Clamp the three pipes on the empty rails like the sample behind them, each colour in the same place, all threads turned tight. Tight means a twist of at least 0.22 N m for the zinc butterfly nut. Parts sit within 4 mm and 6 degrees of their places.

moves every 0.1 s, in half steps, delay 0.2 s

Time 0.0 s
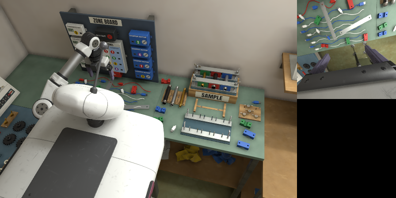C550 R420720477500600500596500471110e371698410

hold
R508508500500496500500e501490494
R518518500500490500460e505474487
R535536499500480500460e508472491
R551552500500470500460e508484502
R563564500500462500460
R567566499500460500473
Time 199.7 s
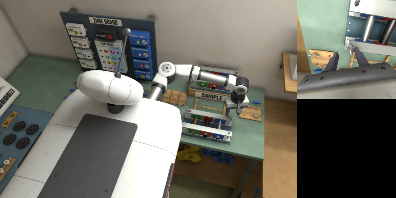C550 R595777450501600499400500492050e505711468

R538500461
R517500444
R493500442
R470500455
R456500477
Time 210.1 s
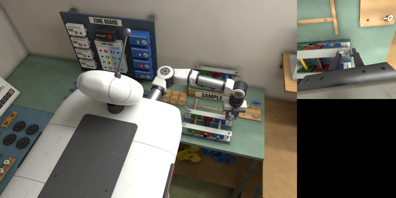C550 R589779443500600500599500485035e502719471

hold
hold
R502500500502526498490
R502500498502534498500
R502500498500538500500
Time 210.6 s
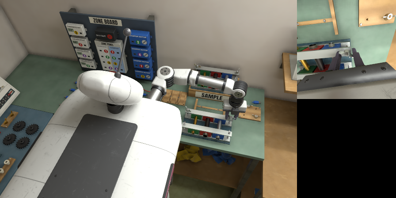C550 R589779443500600500598500482035e502719471

R502500498500536500500
R502500498500530500500
R502500498500526500500
R502500498500524500500
R502500498500524500500
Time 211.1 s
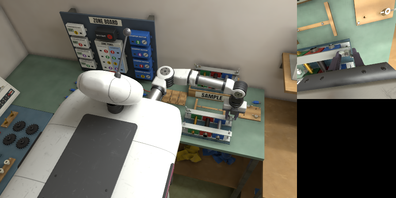C550 R589779443500600500596500472035e502719471

R502500498500524500500
R502500498500524500500
R502500498500524498500
R502500498500524498500
R502500498500524500500e504508499
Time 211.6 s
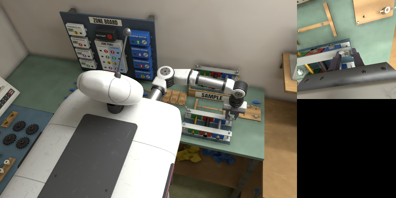C550 R589779443500600500595500470035e502719471

R502500498500524500500
hold
R502500498500524498500
R502500498500524500500
R502500498500524500500
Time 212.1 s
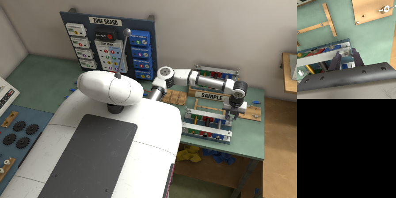C550 R589779443500600500595500468035e502720471

R502500498500524500500
hold
R502500498500524500500
R502500498500524498500
R502500498500524498500
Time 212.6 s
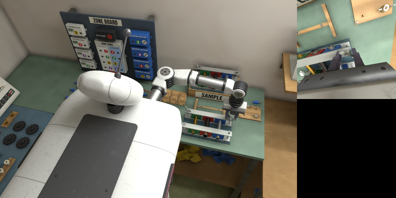C550 R589779443500600500594500466035e502720471

R502500498500524500500
R502500498500524500500
R502500498500526500500
hold
hold
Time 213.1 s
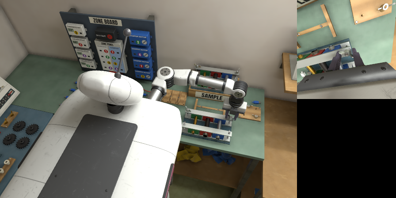C550 R589779443500600500593500464035e502720471

hold
hold
R502500498500526498500
R502500498500530498500
R502500498500530500500
R502500498500528500500
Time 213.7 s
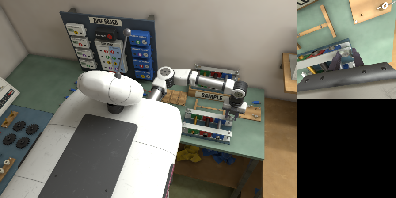C550 R589779443500600500592500462035e502720471

R502500498500526500500
R502500498500526500500
R502500498500528500500
hold
R502500498500528498500
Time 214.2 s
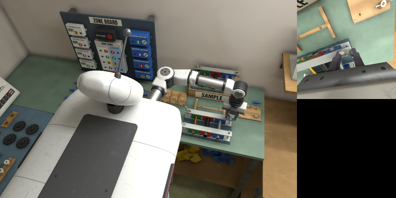C550 R589779443500600500591500458035e502720471

hold
R502500498500528500500
R502500498500528500500
hold
R502500498500528498500
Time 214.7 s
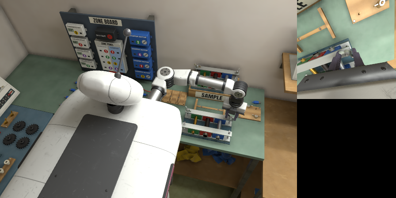C550 R589779443500600500589500455035e502720471

hold
R502500498500528500500
R502500498500528500500
R502500498500528500500
R502500498500528500500
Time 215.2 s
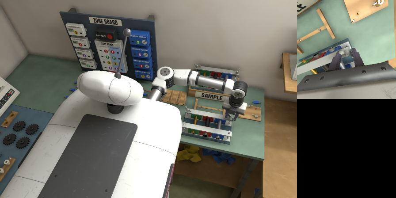C550 R589779443500600500588500452035e502720471

R502500498500528500500
R502500498500528498500
R502500498500528498500
R502500498500528500500
R502500498500528500500
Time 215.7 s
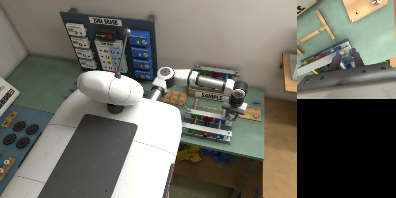C550 R589779443500600500586500450035e502720471

R502500498500528500500
R502500498500528500500
hold
hold
hold
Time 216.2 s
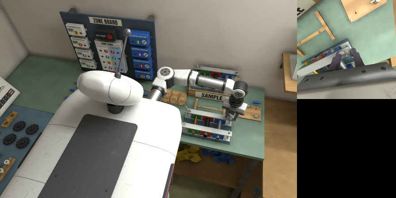C550 R589779443500600500585500447035e502720471

hold
R502500498500526498500
R502500498500528498500
R502500498500528500500
R502500498500528500500
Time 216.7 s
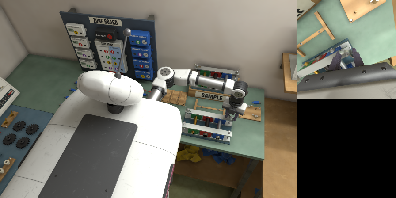C550 R589779443500600500584500446035e502720471

R502500498500528500500
R502500498500528498500
R502500498500528498500
R502500498500528500500
R502500498500530500500
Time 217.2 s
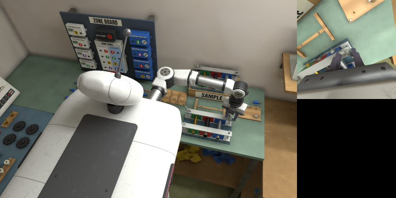C550 R589779443500600500582500443035e502720471

hold
hold
R502500498500528500500
R502500498500530500500
hold
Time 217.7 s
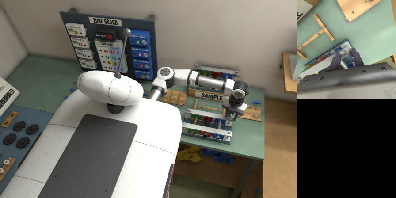C550 R589779443500600500581500441035e502720471

R502500498500530498500
hold
R502500498500528500500
R502500498500528500500
R502500498500530500500
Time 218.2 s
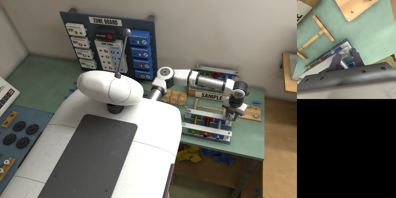C550 R589779443500600500579500439035e502721471

hold
R502500498500530500500
hold
R502500498500530498500
R502500498500530498500
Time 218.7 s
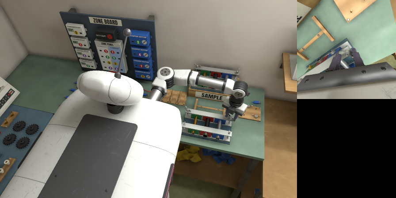C550 R589779443500600500577500436035e502721471

R502500498500530500500
R502500498500530500500
hold
hold
hold
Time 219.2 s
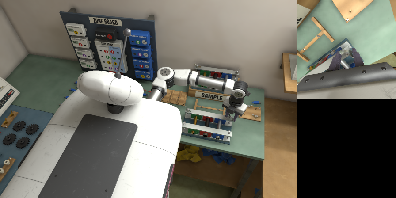C550 R589779443500600500576500434035e502721471

hold
R502500498500526500500
R502500498500528500500
hold
R502500498500528498500
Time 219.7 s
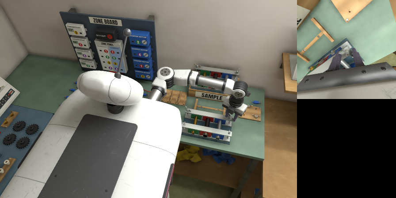C550 R589779443500600500574500433035e502721471

R502500498500528498500
R502500498500528500500
R502500498500528500500
R502500498500528500500
R502500498500528500500
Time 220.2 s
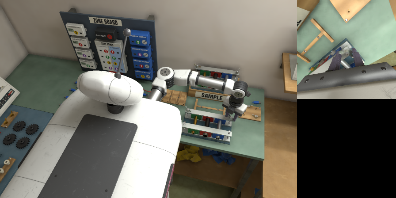C550 R589779443500600500573500432035e502721471

R502500498500528500500
R502500498500528498500
R502500498500528498500
R502500498500530500500
hold
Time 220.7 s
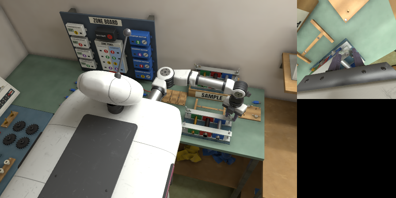C550 R589779443500600500571500430035e502721471

hold
R502500498500528498500
R502500498500530498500
hold
R502500498500528500500
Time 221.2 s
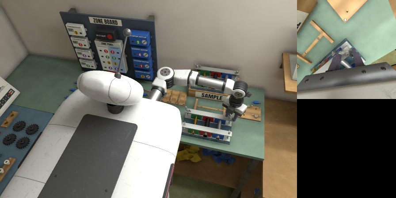C550 R589779443500600500570500428035e502721471

R502500498500528500500
R502500498500528500500
R502500498500528500500
R502500498500530500500
hold
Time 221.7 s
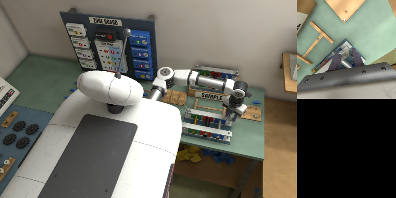C550 R589779443500600500568500427035e502721471

hold
R502500498500528498500
hold
hold
hold
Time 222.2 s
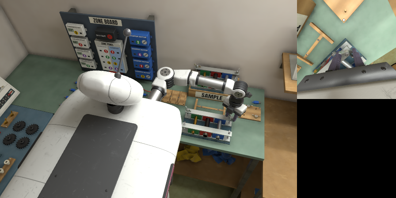C550 R589779443500600500566500425035e502721471

hold
R500500498500526500500
R500500498500528500500
R500500498500528500500
R500500498500528500500
